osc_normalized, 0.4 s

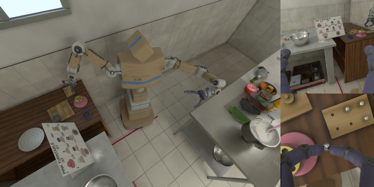R -56 -695 114, -3 -35 -94, -100 5 1, 8, tips 0 -14 130, 0 11 131. L 435 292 368, 8 -99 -7, -100 -7 -5, 126, tips 0 75 146, 0 -74 147. Base. Camera 786 -300 1235, -48 20 -85, 27 96 7

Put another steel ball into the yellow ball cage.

[0.385, 0.262, -0.036, 0.044, -0.003, 0.195, 1.00, 0.000, 0.000, 0.000, 0.000, 0.000, 0.000, 0.002, 0.000, 0.000, 0.000, 0.000, 0.000, -1.00, 0.000, 0.000, 0.000, 0.000, 0.000, 0.000, 0.000, 0.000, 0.000]
